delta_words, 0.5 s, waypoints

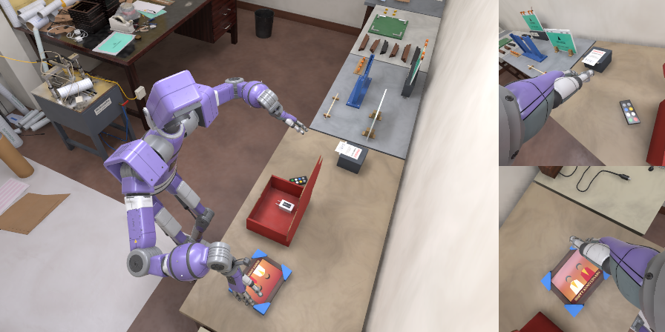R 22 1147 441, 56 66 50, -11 66 -75, 39, tips 69 87 87, 33 137 104, 6 147 110, -22 139 104. L 186 1092 1080, 3 95 -32, -88 -13 -45, 39, tips 69 -88 87, 33 -137 103, 6 -148 109, -22 -139 104. Base. Camera 1269, 0 77 64, 100 -1 0

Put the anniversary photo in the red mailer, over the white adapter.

R right 0 tipaway 0 close 1t500500500i500503496m500504495r500499501 L left 89 up 28 near 178 tipnear 10 ccw 3 tipleft 10 open 1t500500500i500500500m500500500r500500500 B500500500
